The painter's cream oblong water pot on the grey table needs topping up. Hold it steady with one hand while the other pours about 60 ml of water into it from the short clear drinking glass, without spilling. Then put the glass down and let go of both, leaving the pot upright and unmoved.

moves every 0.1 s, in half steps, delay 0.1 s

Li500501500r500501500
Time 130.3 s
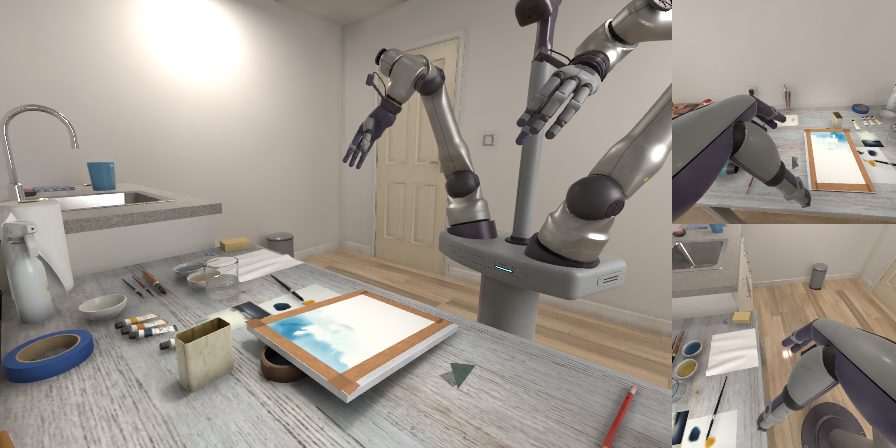C512 R514501488460585465472525593106t516488636i528615637m506616638r482616634 L585490401447584508540516590106t517512636i528385637m505384638r482384634

R497500498t500501500i500497501r500496500 L497500494500498500500t500497501m500501500r500503500
R491502495499498502500t500508502i500495501m500497500 L492502486499496502500t500489503i500506502m500504501
R482506492498496503500t500502501i500498501r500498500 L484502472496492502500t500497501i500503501m500501500
R472508488499494506500t500507502i500498501m500498501r500499500 L476504454495488501500t500502499i500501500m500501499
R462510482499492506500t500499500i500499500m500497500r500499500 L465504436493484505500
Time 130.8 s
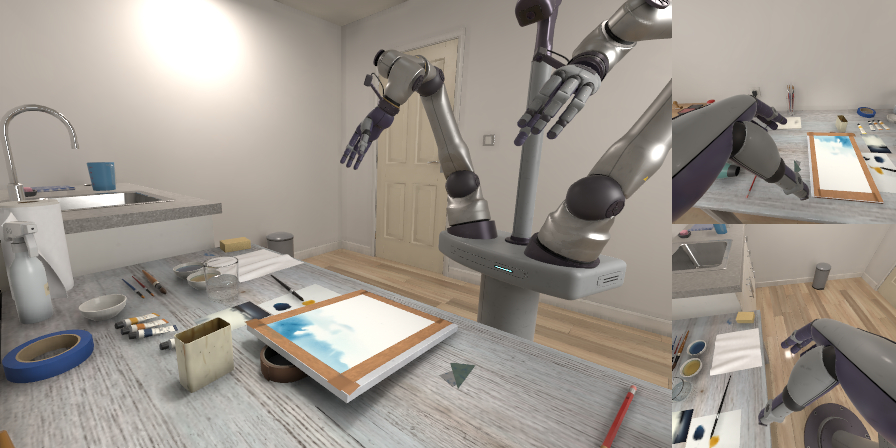C512 R511502486459584464470525592104t516492637i528611638m506613638r483612634 L583490396445584504536518592102t517506637i528389639m506387638r483387634

R453512477498490508500i500499500m500498500 L456504424491480508500i500499499
R447514476497490510500i500500499 L448504417488480509500t500501500m500500501
R447514476497490510500 L445502415487482511500m500500501
R447516476497488510500i500500499 L442500416488484514500
R447516476497488510500 L439500418489486515500
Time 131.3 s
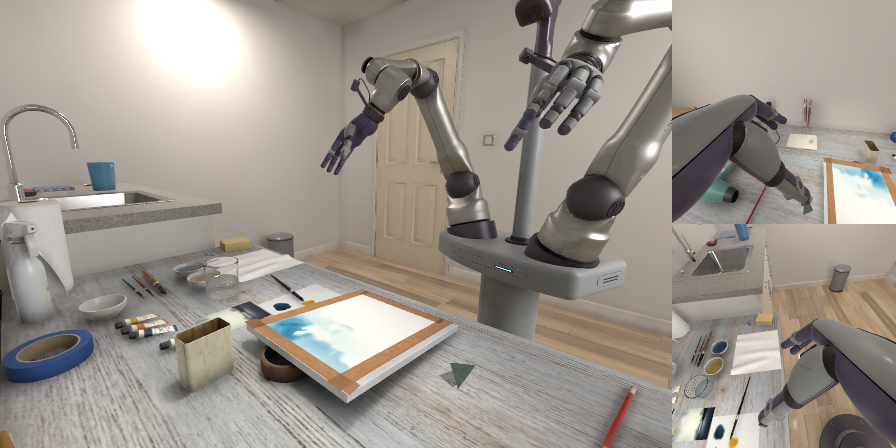C512 R498505480457580458459524588103t516492637i528610639m506611638r483611634 L569491374440579488518529594106t517510636i528388638m505387638r483387634

R447516476497488510500 L434502423488490516500
R447518476499486509500 L430504425487494518500
R447520479499486509500 L424504431489496519500
R447520479498488511500 L421506436490500517500
R447522476498486511500 L417512440492504518500
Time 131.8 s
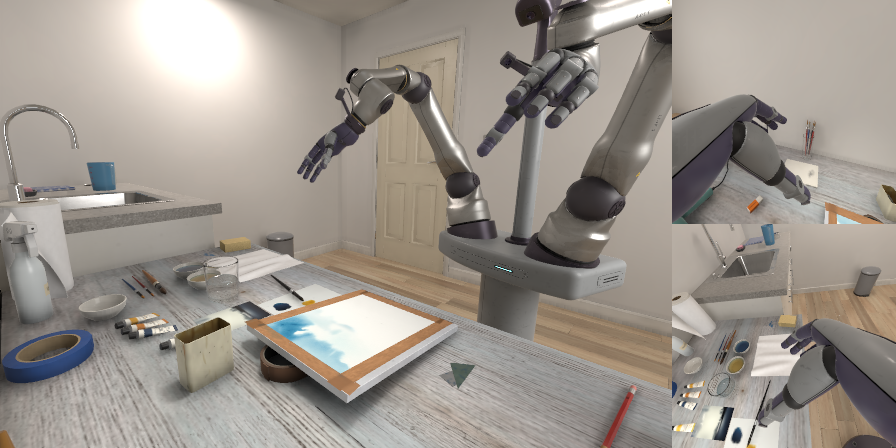C512 R483510473456575451447522582103t516492637i528610638m505611638r483611634 L550491353429567477508540591106t517510636i528388638m505387638r483387634

R449522475498486511500 L415518447493506519500
R447524479498486511500 L409524454495508520500
R450526478499484509500 L406530462499512518500
R450528478499484509500 L405536468502516517500
R452528479499484509500 L410542476503516515500
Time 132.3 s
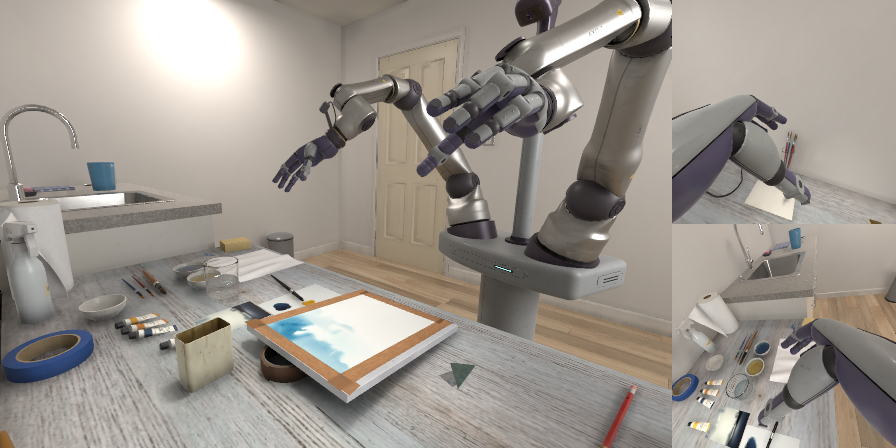C512 R470516467457571445435517574103t516492637i528610638m505611638r483611634 L528496341419555481509544589106t517510636i528388638m506387638r483387634

R450530478499484509500 L411552486506518513500
R455534478499484509500 L414558492507518511500
R455536478499484509500 L416566498508520509500
R455538481499484509500 L421568505510520506500
R459540479499484509500 L428572509513518505500
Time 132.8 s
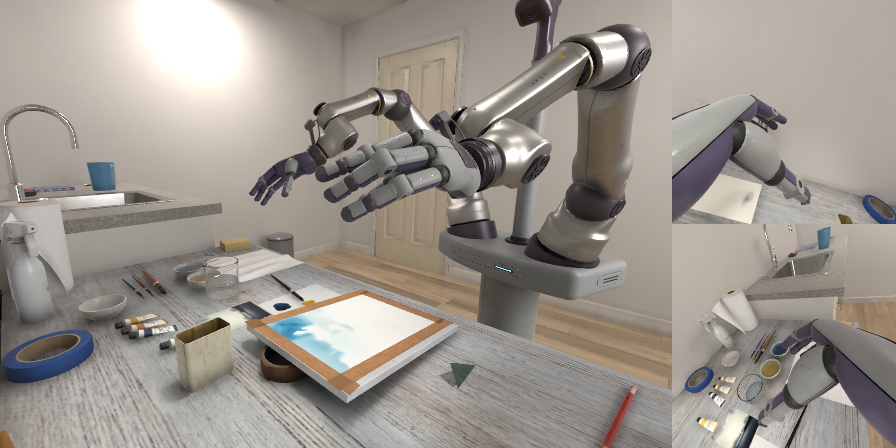C512 R457525461460568438423512563103t516492637i528610638m505611638r483611634 L504510338412547499521540589106t517510636i528388638m505387638r483387634

R459542479500484507500 L429578515514518504500
R462544478502484508500 L433582519513518501500
R464546482500486507500 L441582522514516499500
R468548479500486507500 L445584524515514497500
R468550479500486507500 L447586527514514496500
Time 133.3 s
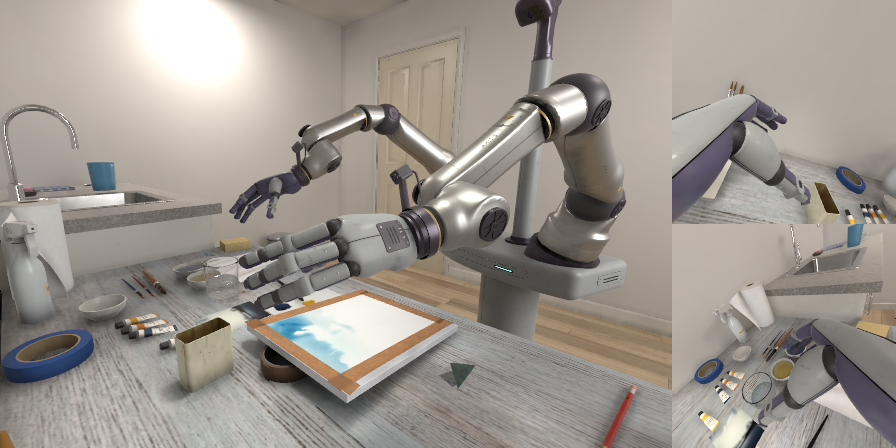C512 R446538454465565433413505549103t516492637i528610638m506611638r483611634 L484534343413545522537527589106t517510636i528388638m505387638r483387634

R471550474499488506500 L451588529514512496500
R475550476500490504500 L455586530512510495500
R479546476500494504500 L458578529509508496500
R482538478501496503500 L462566526508506498500
R489526482 L472546521505504499500
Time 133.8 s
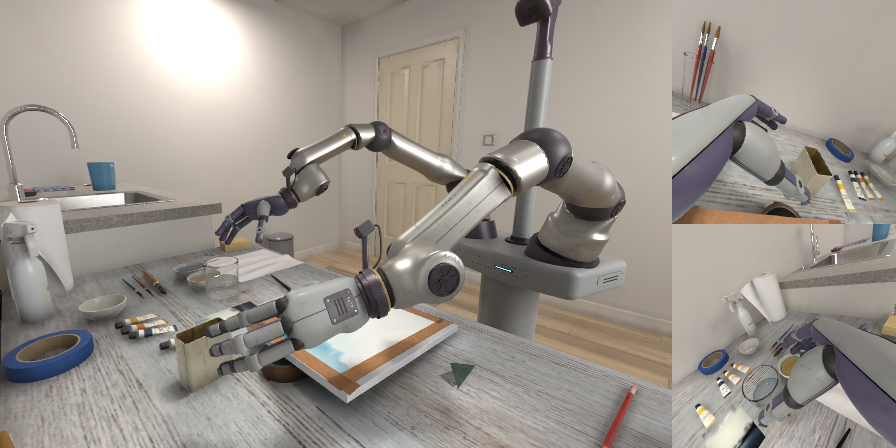C512 R439550448469564430409501541103t516492637i528610638m506611638r483611634 L472555351418545535547517587106t517510636i528388638m506387638r483387634

R493518489 L480530514
R497508494499500502500 L490512506500500500500
hold
hold
R500500500 L500500500
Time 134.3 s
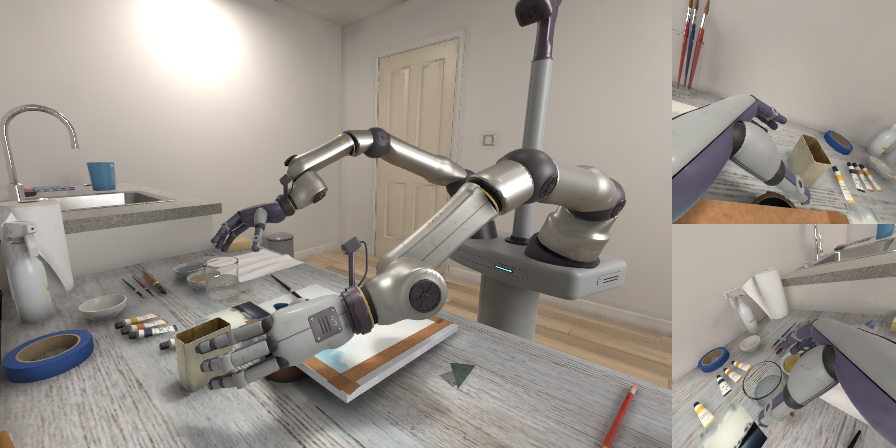C512 R438555445469564430408500540103t516492637i528610638m506611638r483611634 L467562354419545538549514586106t517510636i528388638m506387638r483387634

Ri500499500 Lt500501500i500499500r500499500
R499502497t500504500i500498500r500496500 L496500502502500501500t500503499i500497499m500497500r500497500
R496502495503500499500t500508502i500494501m500498500 L490502506504500500500t500502499
R492508491504498498500t500501500i500497500r500498500 L481506512509502501500
R487514486507498495500t500503501i500497501m500499500r500499500 L471510518513504501500
R482524478510498494500t500515501i499492501m500496500 L463514520514502504500
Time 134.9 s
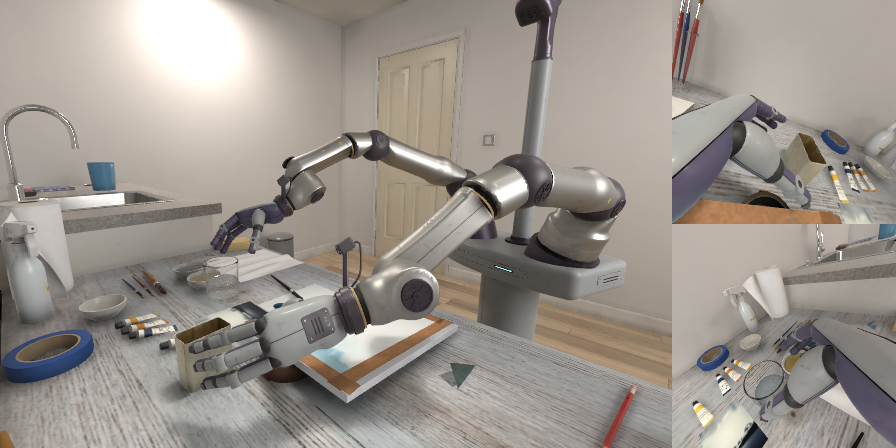C512 R437556444470565431408500540095t517497638i527606638m506610638r483608634 L465562356419543540549511586106t517513635i528385637m506384638r482384634

R479530469512498495500t500500499i500501500m500501500 L460514521512502503500
R480534467509498496500t500505501i500496500m500497500 L465514521508502502500
R486530469t500491498i500505499m500499500 L473512515503500502500
R488526477502500501500t500503500i500498500m500497500 L480510511
R494516487t501512500i500493501m500496500 L487506506
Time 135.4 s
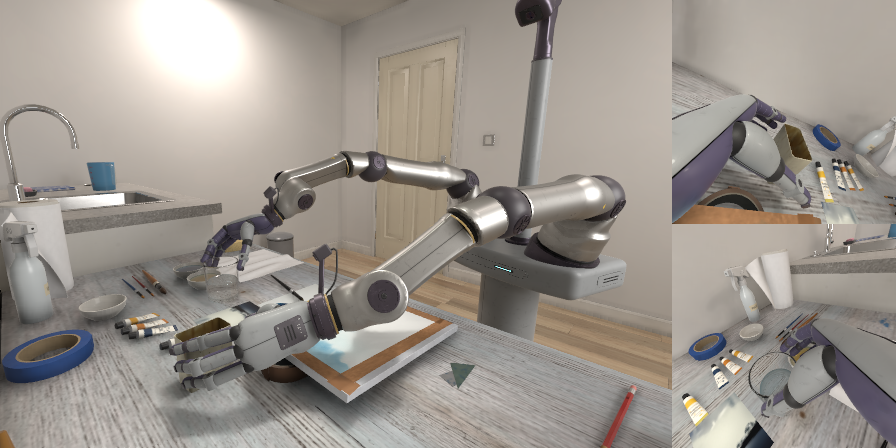C512 R432564436474572436408501538089t516500638i527604639m505607638r483608634 L455566362420538546551504586106t517512635i528385637m505384638r482384634

R497506494t500496499i500503500m500500499
Rt500491498m500501500
Rt500489498m500502500
Rt500496499i500502499
Rt500501500i500502499m500499500
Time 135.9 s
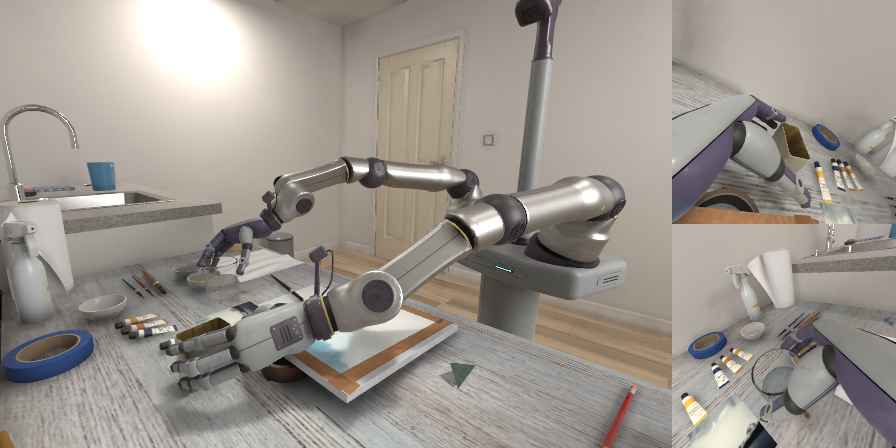C512 R432566435474572436408500538094t517496637i528606639m506607638r483608634 L454566363420538546551504586106t517512635i528385637m505384638r482384634

Rt500506500i500497500m500495500r500495500 L499502502
R498502499t500506500i500495500 L500504507
Rt500506500i499495500m500495500r500495500 L500504512
R498504499t500506500i500496500m500495500r500495500 L500500512
Rt500506500i500495500m500495500r500495500 L499502509
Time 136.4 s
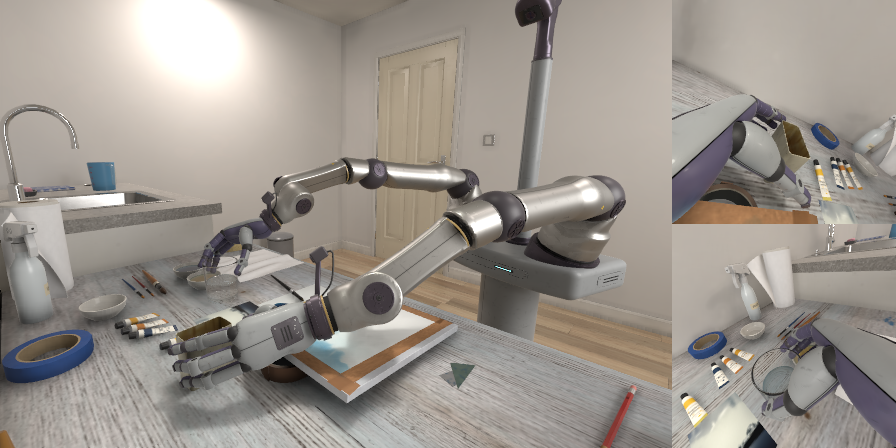C512 R431566434474572436408500538082t517503637i527602638m505601638r484602634 L454567364419538546551504586106t517512635i528385637m506384638r482384634

R499504497t500505500i500495500m500495500r500495500 L500502507
Rt499500500i500495500m500495500r500495500
Rt500499500i500495500m500495500r500495500
Rt500508500i500497500m500499500r500495500
Rt501521499i499492500m500496499
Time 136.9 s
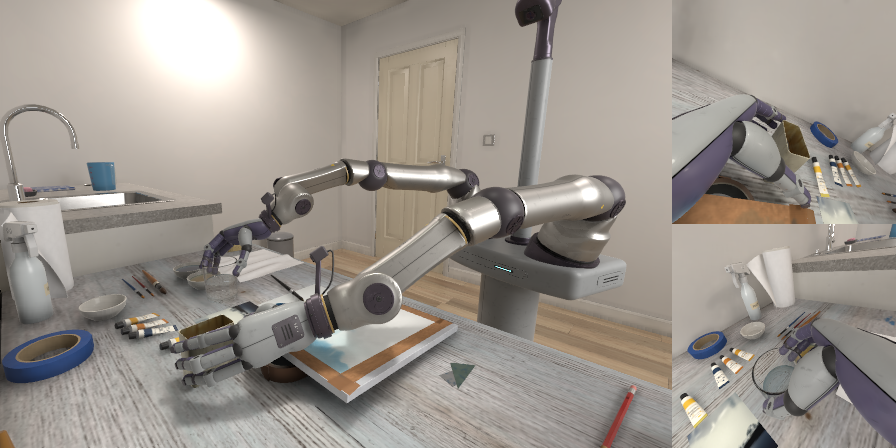C512 R431567434474572436408500538074t517504637i527595638m506595638r484594634 L454567365420538546551504586106t517512635i528385637m506384638r482384634

Rt502532497i499486500m500493499 L500500500
Rt502532496i499484499m500490498
Rt502533495i499481498m500488498r500498500 Lt499510497m500504500r500504500
Rt502532495 Lt500499501
Ri499481499 Lt501500500
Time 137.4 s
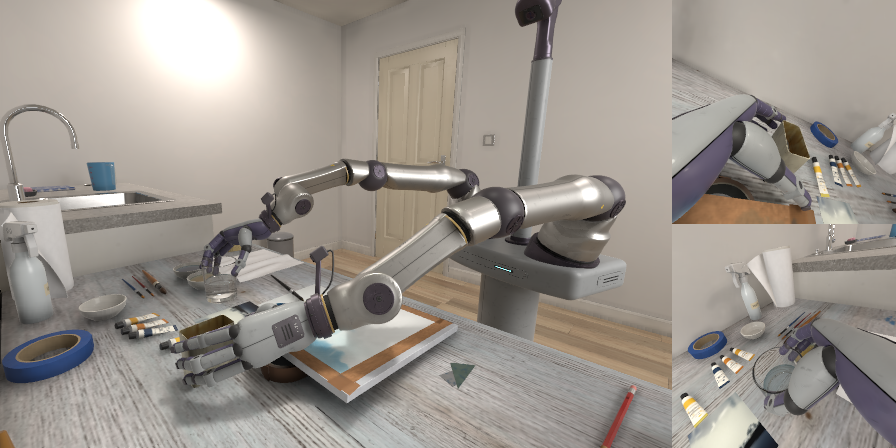C512 R431567434474572436408500538070t517509637i527596638m506595638r485591634 L454567365420538546551504586106t516514635i528385637m505385638r482385634

R500500500 Lt503486504
Lt504473506
Lt502478505
Lt501486502
Lt501489500
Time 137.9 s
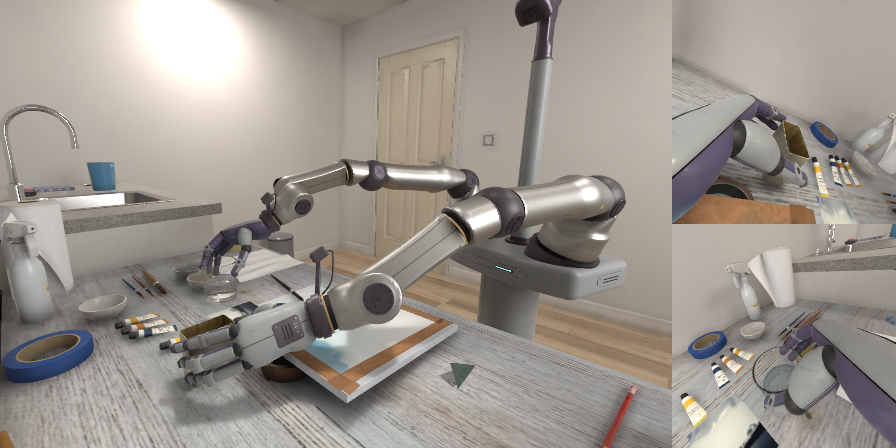C512 R431567434474572436408500538070t517509637i527596638m505596638r485590634 L454567365420538546551504586088t520491640i528385637m505388638r483388634

Lt501489500
Lt502488499
Lt502490499
Lt501492498i500498499
Li500496499m500501500
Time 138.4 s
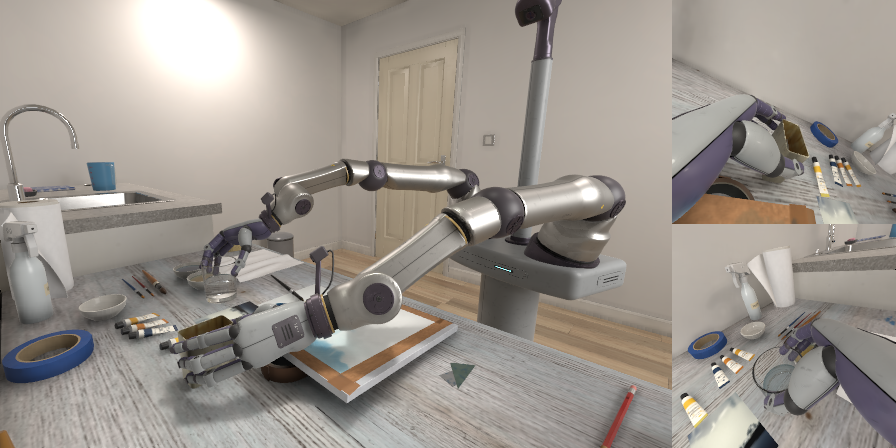C512 R431567434474572436408500538070t517509637i527596638m506596638r485590634 L454567365420538546551504586077t521479640i529383637m505387638r483388634

Lt499506498i501495498m500508500
Lt500500498i501495498m500509500
Lt502481498
Lt502476498i500501500m500504500
Lt502479498i500504501
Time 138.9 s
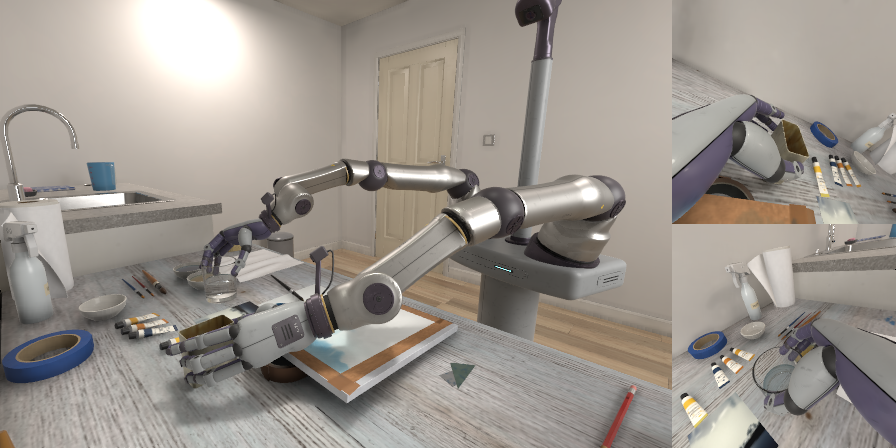C512 R431567434474572436408500538070t517509637i527596638m505596638r485590634 L454567365420538546551504586078t522476639i529377634m506389637r483388634

Lt500487499i499506502m500512501
Li499513504m500515501
Lt499489498i499513504m500514501
Lt499486498i499513504m500511501
hold
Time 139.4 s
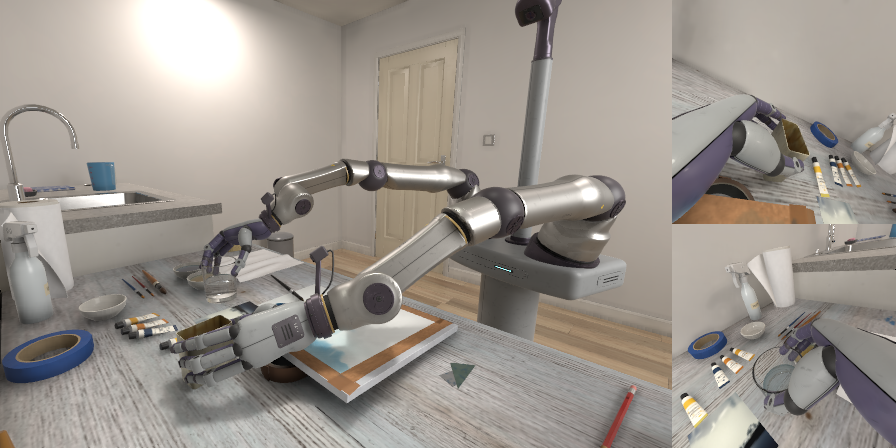C512 R431567434474572436408500538070t517509637i527596638m506596638r485590634 L454567365420538546551504586073t522477640i528385636m506389638r483388634

hold
Li500504501
R500496500 L500496500
R500492500 L500492500
R500478500 L502480501i499505501
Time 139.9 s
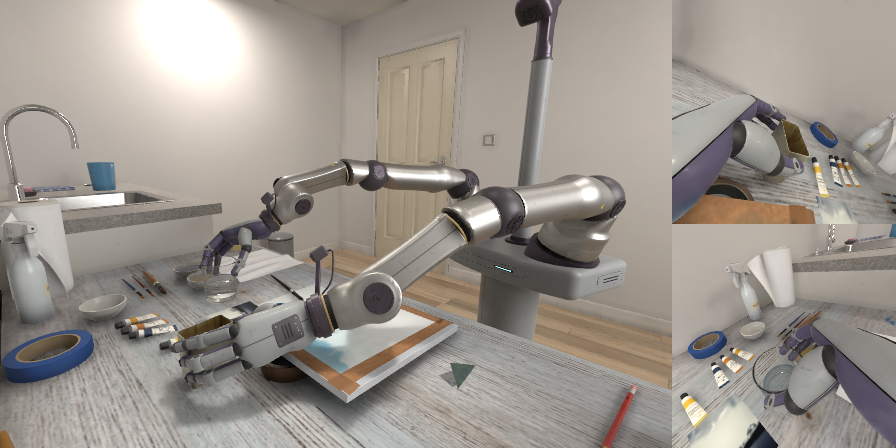C512 R431566434474572436408500538070t517509637i527596638m506595638r485590634 L454567365420538546551504586073t521477640i528385637m505390638r483388634

R501464498 L502468501500502500500
R507444495499498502500 L506452501500504500500
R518434489499494502500 L515442502500508500500
R539436476499488502500 L529440505500518500500
R559450462502482501500 L540454507500524500500
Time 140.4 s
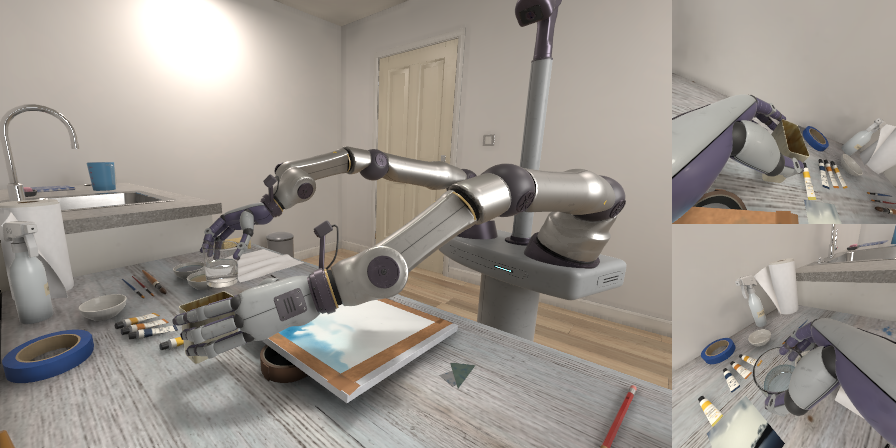C512 R434554432475572435406500535070t515509637i527595638m506596638r485590634 L456555366422538550555504584073t521477640i528386637m506390638r483388634

R570462455503480502500 L550470510500528500500
R574470452505480503500 L554482515500532500500
R574476452505480503500 L555492513502534501500
R575476453507480504500 L557498514502536501500
R575476451509480505500 L557502514502536501500
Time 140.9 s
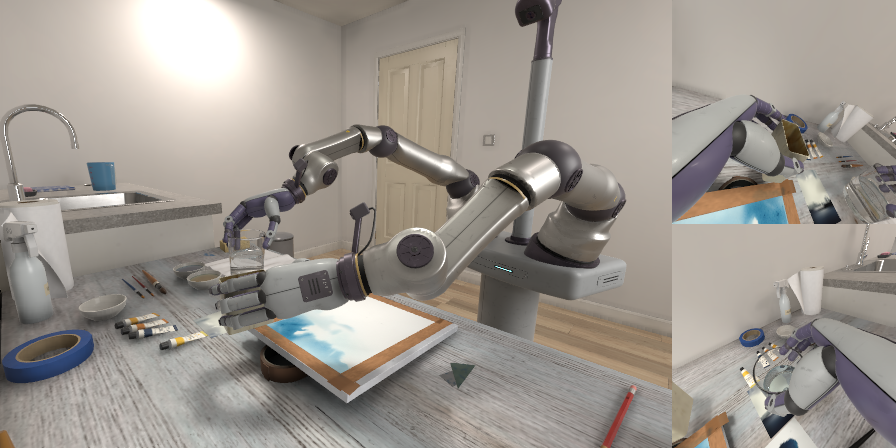C512 R454546420485574434402496517070t515509637i527595638m505595638r485590634 L471550370439538569576504565073t521477640i528386637m506390638r483388634

R575476451510480506500 L555502513502534501500
R573478450515482511500 L555504513500534500500
R568476449519484515500 L557504514499534502500
R563476451524486518500 L557506514502534501500
R549478459527490518500 L553506517502534501500
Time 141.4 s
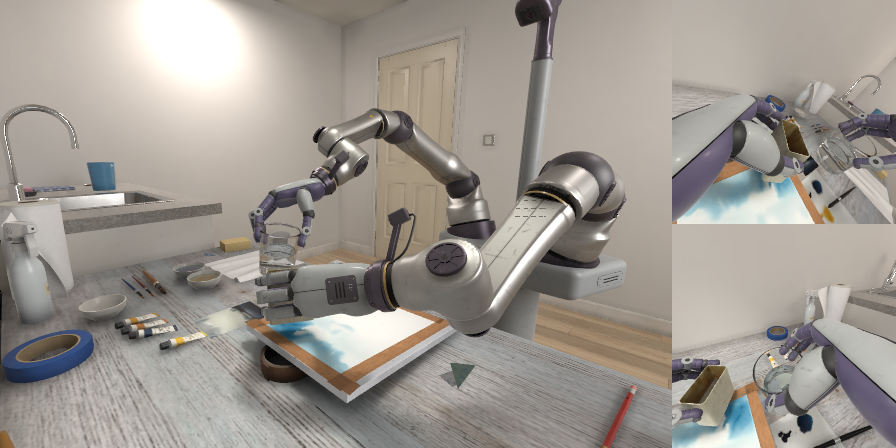C512 R474540406487581443401484499070t516509637i527595638m505595638r485590634 L487551375463538585592504538073t521477640i528386637m506390638r483388634

R542482464526492519500t505532495 L551506516502532501500
R532486472522494517500 L545504514500530500500
R522488478519496515500 L538504510500524500500
R516492484515498511500 L530504508502518501500
R510494490509498508500 L521500508502514501500
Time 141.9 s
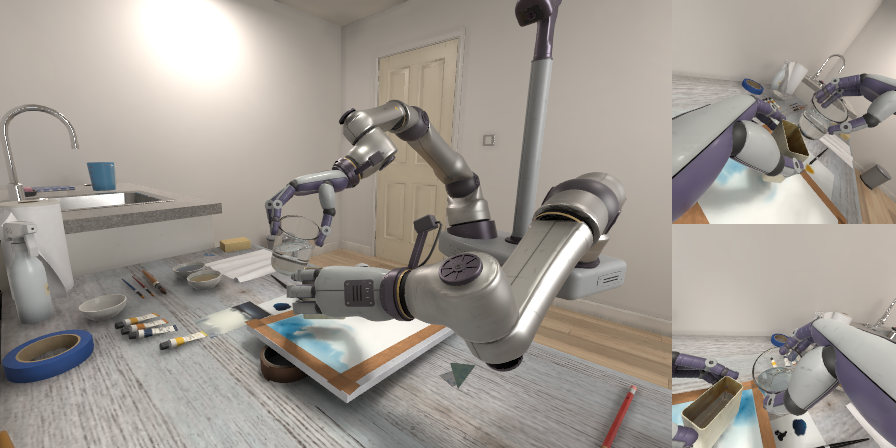C512 R483537399477589460405470488070t518509637i527595638m505595638r485590634 L500552379486538591599504513073t521477640i528386637m506390638r483388634

R506496494506500506500 L513502505500508500500
R501496498502500504500
hold
R499498502
Rt501532495
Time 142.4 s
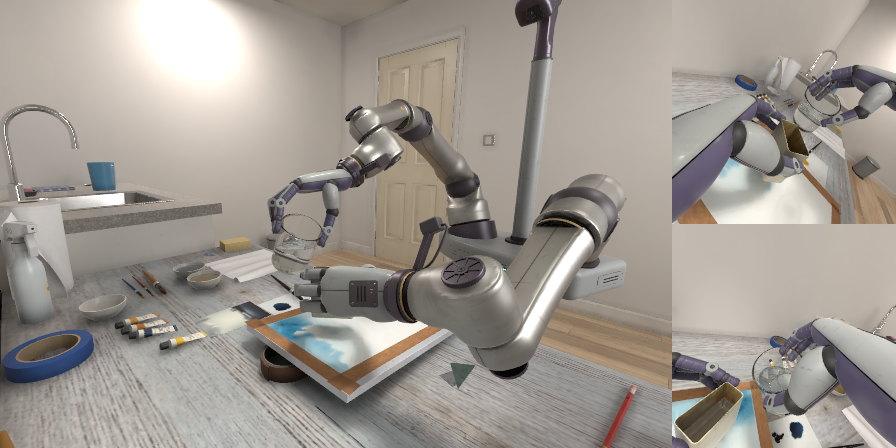C512 R483536398474589463406467487070t518509637i527595638m506595638r485590634 L502552380491538592600504508073t521477640i528385637m505390638r483388634

hold
hold
hold
hold
hold
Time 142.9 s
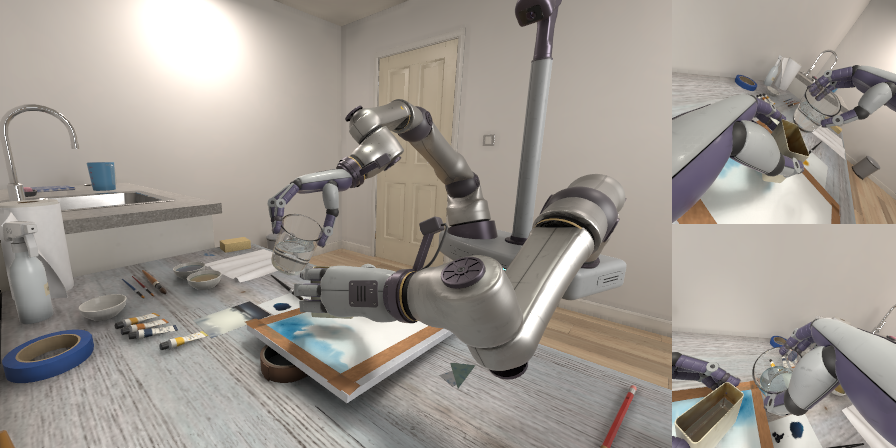C512 R483536398474589463406467487070t517509637i527595638m506595638r485590634 L502552380491538592600504508073t521477640i528385637m506390638r483388634

hold
hold
hold
hold
hold
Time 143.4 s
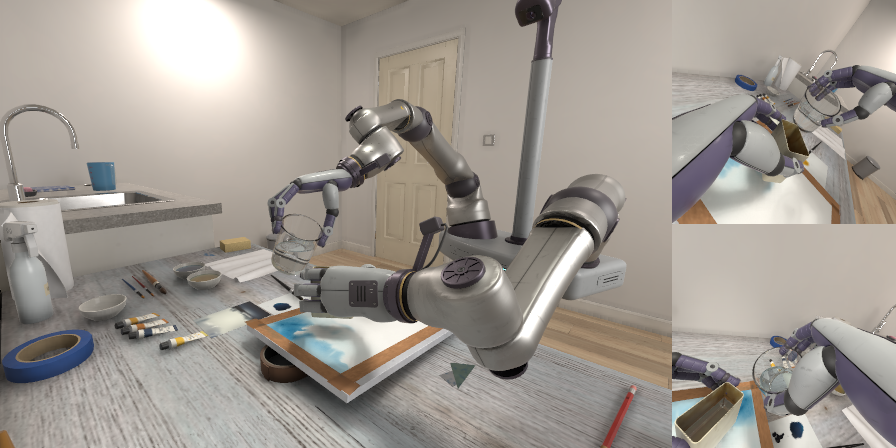C512 R483536398474589463406467487070t517509637i527595638m506595638r485590634 L502552380491538592600504508073t521477640i528385637m506390638r483388634

R503498499502500501500
R507496495508500507500
R513494489516502512500
R517492482521502516500
R522492478522502517500
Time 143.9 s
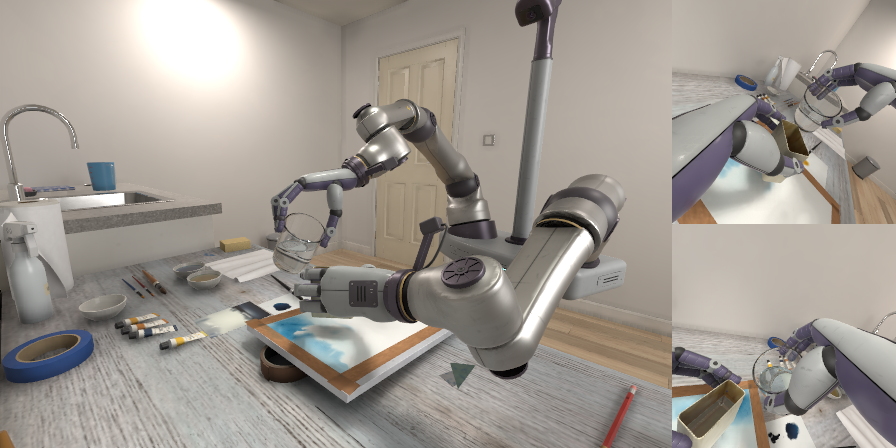C512 R485536396469590470408463485070t517509637i527595638m505595638r485590634 L502552380491538592600504508073t521477640i528385637m506390638r483388634

R525494477524502518500
R527494477523502520500
R526494476523502520500
R526496476523502520500
R517500482523502520500
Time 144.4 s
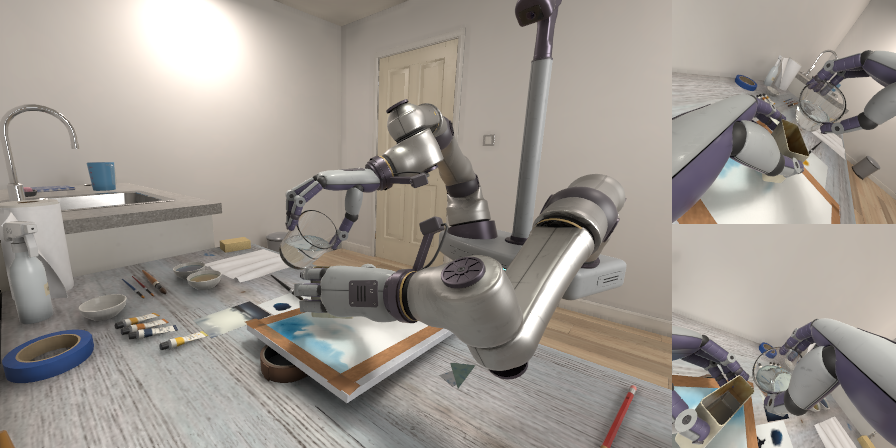C512 R491535391453588490415452477070t517509637i527595638m506595638r485590634 L502552380491538592600504508073t521477640i528385637m505390638r483388634

R510502490521500519500
R505502496515500513500
R502500497507500508500
R501500498504500505500
R503500499504500505500
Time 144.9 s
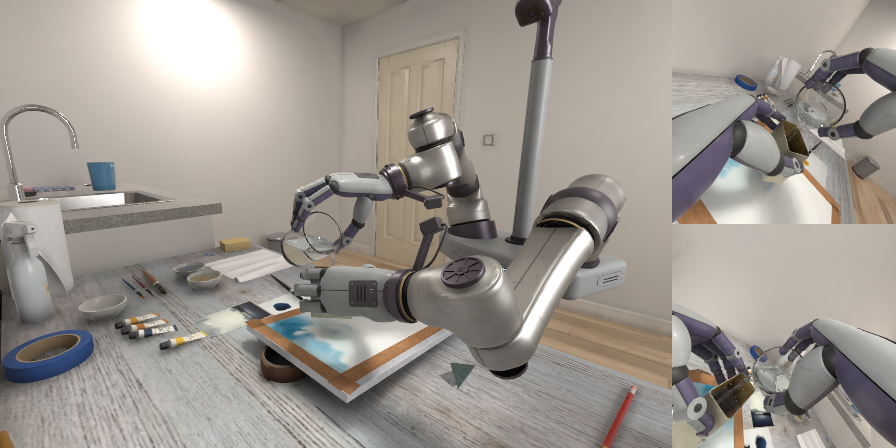C512 R493535389442581502422445471070t517509637i527595638m506595638r485590634 L502552380491538592600504508073t521477640i528385637m506390638r483388634

R503500499504500505500
R502498497504500505500
R501498498505500503500
R503498499505500503500
R503500499504500505500
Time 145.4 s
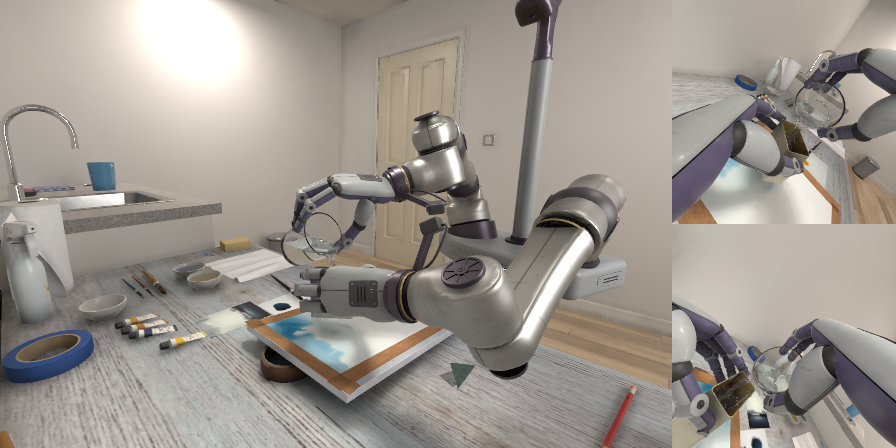C512 R493536389440579505424444468070t517509637i527595638m506595638r485590634 L502552380491538592600504508073t521477640i528386637m505390638r483388634

hold
R501500498502500504500
R501498498504500505500
R501500498504500505500
R501498498505500503500
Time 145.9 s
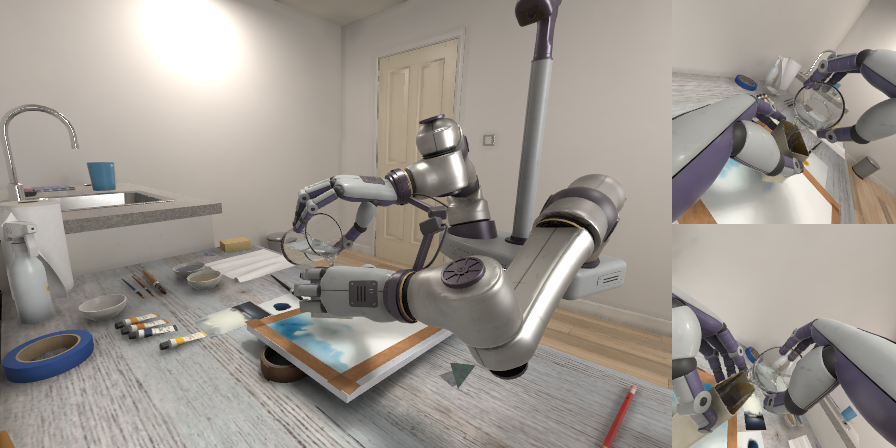C512 R493536389437577507425442467070t517509637i527595638m505595638r485590634 L502552380491538592600504508073t521477640i528386637m506390638r483388634

R503500499505500503500
R503500499504500505500
R503500499504500505500
R503498499504500505500
R501498498504500505500
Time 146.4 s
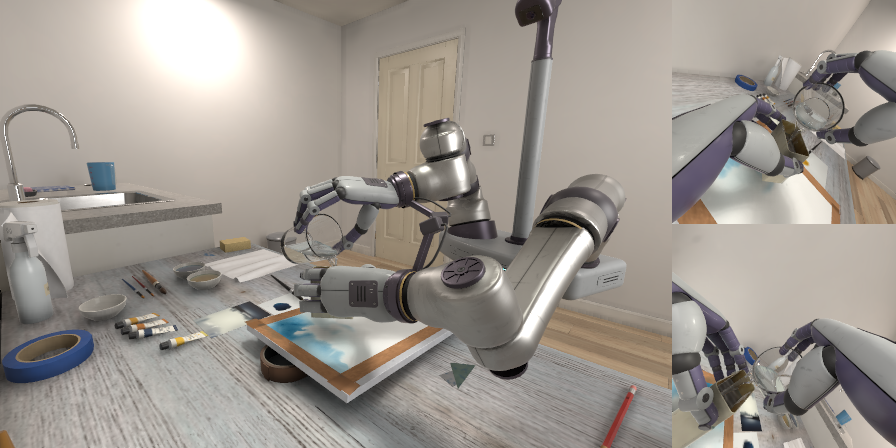C512 R494536389434575510428441464070t517509637i527595638m505595638r485590634 L502552380491538592600504508073t521477640i528386637m506390638r483388634

R502500497504500505500
R504500498504500505500
R503498499
R498496503492500493500
R493492508482500483500
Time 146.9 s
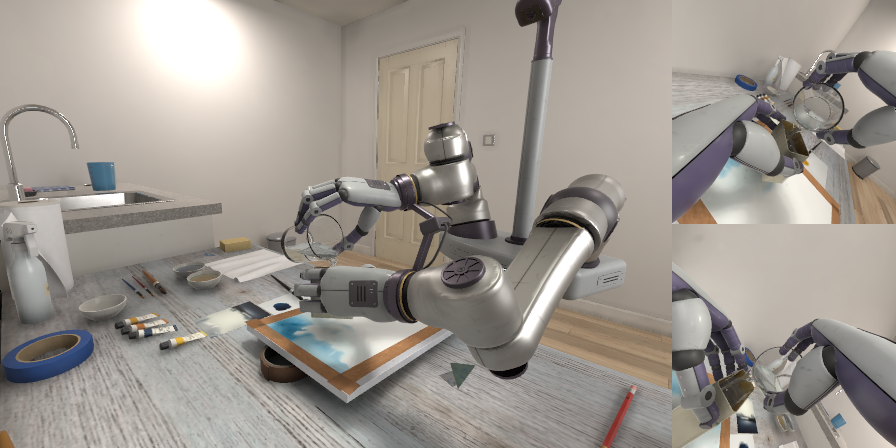C512 R494536388433573512429440463070t517509637i527595638m506595638r485590634 L502552380491538592600504508073t521477640i528386637m506390638r483388634

R490490510476500477500
R490494513475500476500
R485498519473500475500t500532495i499482499m500489499
R479504525473500475500
R479508525476500477500
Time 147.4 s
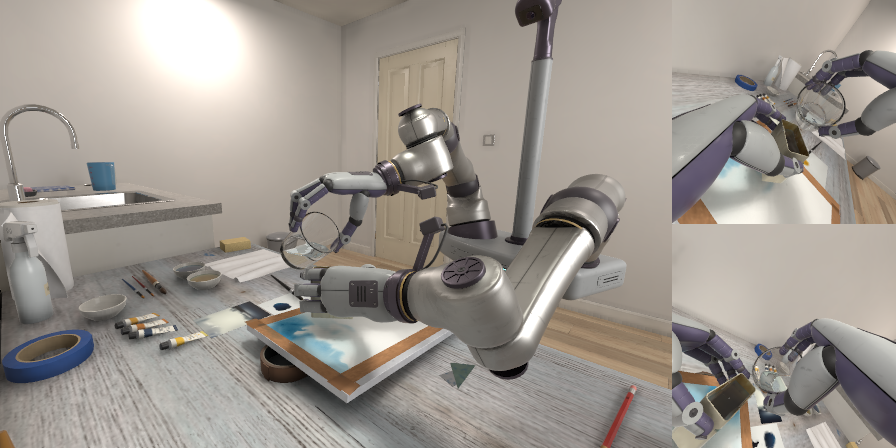C512 R491536391450586493417450476070t517509637i527595638m506595638r485590634 L502552380491538592600504508073t521477640i528386637m506390638r483388634

R485506519482500483500
R492502509490500490500
hold
hold
hold
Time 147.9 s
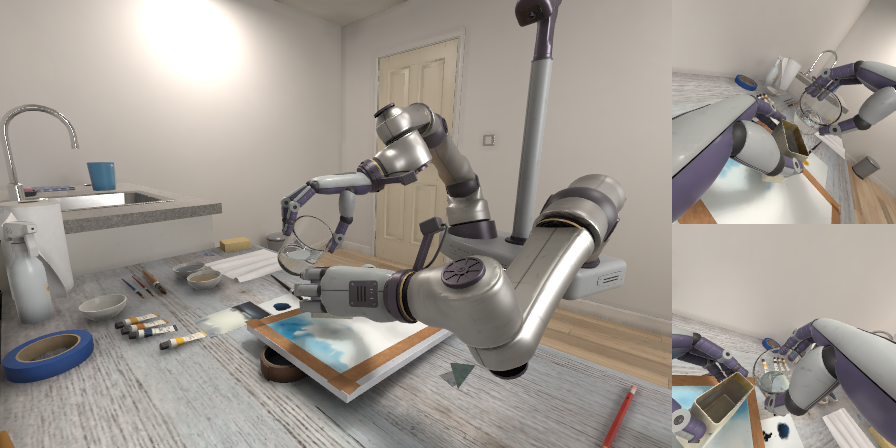C512 R489537394460590482411457482070t516509637i527595638m505595638r485590634 L502552380491538592600504508073t521477640i528386637m506390638r483388634

hold
hold
hold
R498500503498500499500 L497498498500498500500
R494500506495500497500 L490498497500494500500
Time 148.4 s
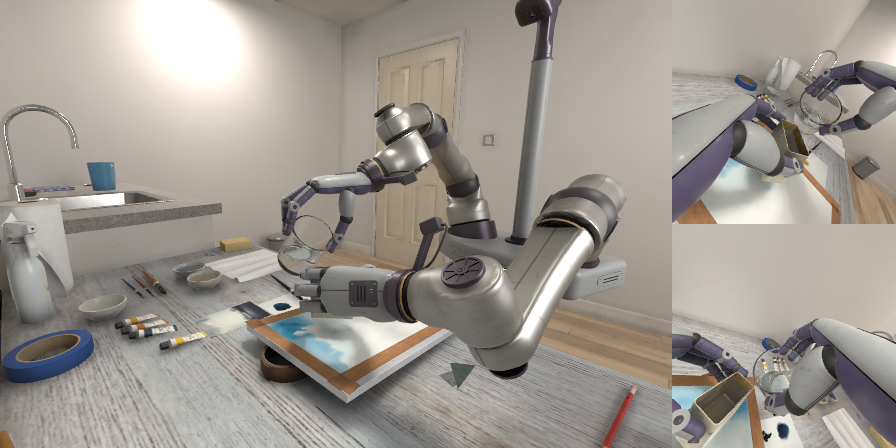C512 R489537394460590482411457482070t516509637i527595638m505595638r485590634 L502552380491538592600504508073t521477640i528386637m505390638r483388634

R489502512489500491500t503532495i499481499 L481496493502490501500
R487504515485500487500 L474496489502484501500
R480506523479502484500 L466496487500478500500
R475506527474504481500 L458494485500474500500
R470508531473504480500 L455496486500472500500
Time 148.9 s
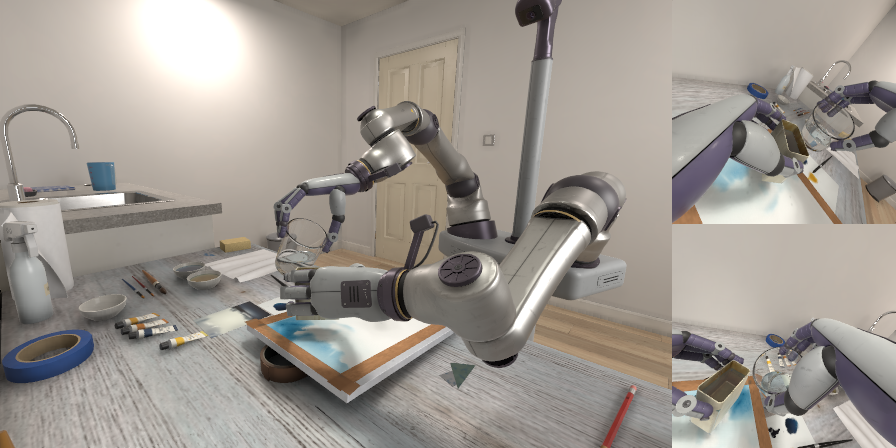C512 R485539398470591470407466489070t516509637i527595638m506595638r485590634 L495551377477537590597504523073t521477640i528386637m506390638r483388634

R468508532474504481500 L456496484500472500500
R464512535474506481500 L456496484500472500500
R457514538473508480500 L453496485500472500500
R450514543473508482500 L455496486500472500500
R440514548475510483500 L455496486500472500500
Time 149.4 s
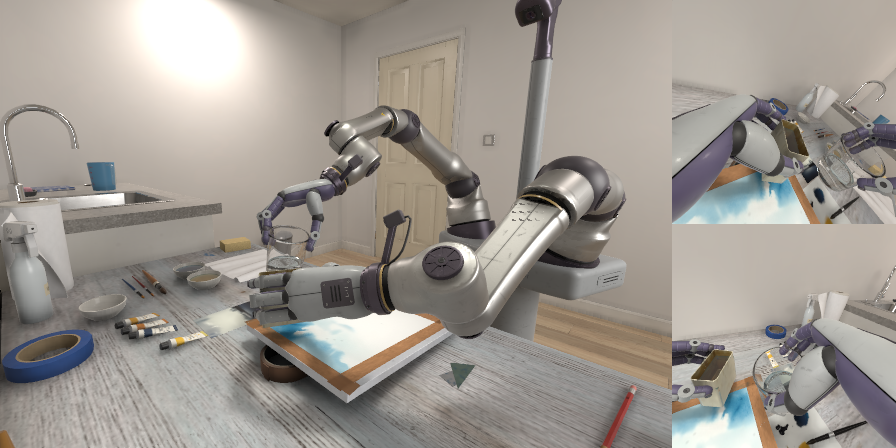C512 R475542406485584448401483501070t516509637i527595638m506595638r485590634 L482550372455536581588504547073t521477640i528385637m506390638r483388634

R434516550478514485500 L454496487500472500500
R429516551481516489500 L452498486500472500500
R427516550486518492500 L455500486500474500500
R425514549490518494500 L455502486500472500500
R426516548493518496500 L452506486500472500500
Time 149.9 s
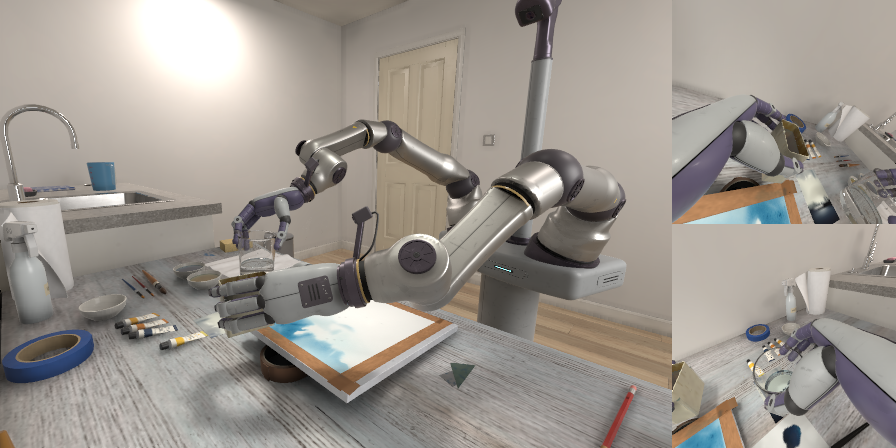C512 R456546419486576436402496517070t516509637i527595638m506595638r485590634 L468550368436536567573504568073t521477640i528386637m505390638r483388634

R426516548492518498500 L453514489500474500500
R427520546492518498500 L456526488500474500500
R427524546494518499500 L459538490500474500500
R440540537498516499500 L470548492500480500500
R457554526500514500500t504532495i499481499m499488498 L481550496500490500500
